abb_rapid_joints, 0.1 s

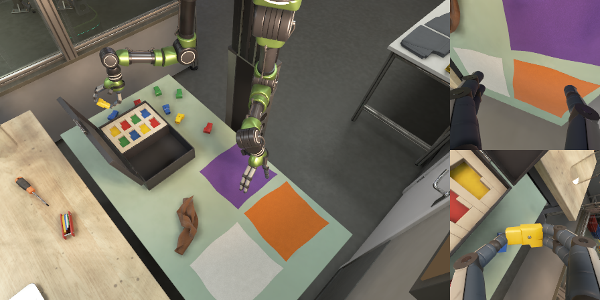R joints 21 0 105 16 -104 18, 530 -357 996, 61 -18 -77, 56 -59 58, 52, tips 0 -35 145, 12 34 146, -12 34 146. L joints 33 -23 124 -28 -107 -33, 281 427 980, 33 34 -88, -94 6 -33, 126, tips 0 75 145, 12 -74 147, -12 -74 147. Torso joints 791. Base. Camera 790 743 2084, -39 -39 -83, -74 67 3
T_ROB_R: MoveAbsJ [21.2,-0.1,105.1,15.6,-103.7,17.9], vmax, fine, tool0;
T_ROB_R: g_MoveTo 52.1;
T_ROB_R: Set_thumb [0.0,-35.1,145.0];
T_ROB_R: Set_index [11.5,34.0,146.3];
T_ROB_R: Set_middle [-11.5,34.2,146.4];
T_ROB_L: MoveAbsJ [33.1,-23.4,124.0,-27.6,-106.7,-32.5], vmax, fine, tool0;
T_ROB_L: g_MoveTo 126.1;
T_ROB_L: Set_thumb [0.0,75.2,145.4];
T_ROB_L: Set_index [11.5,-74.1,146.5];
T_ROB_L: Set_middle [-11.5,-74.1,146.5];
Set_torso [791.2];
Set_base [0.0,0.0,0.0];

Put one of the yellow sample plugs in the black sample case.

T_ROB_R: MoveAbsJ [18.3,-0.8,106.3,8.2,-105.2,8.4], vmax, fine, tool0;
T_ROB_R: g_MoveTo 37.2;
T_ROB_R: Set_thumb [0.0,-23.9,142.9];
T_ROB_R: Set_index [11.5,25.8,144.9];
T_ROB_R: Set_middle [-11.5,24.6,144.7];
T_ROB_L: MoveAbsJ [33.0,-23.4,124.0,-27.6,-106.8,-32.5], vmax, fine, tool0;
Set_base [0.1,0.0,0.0];
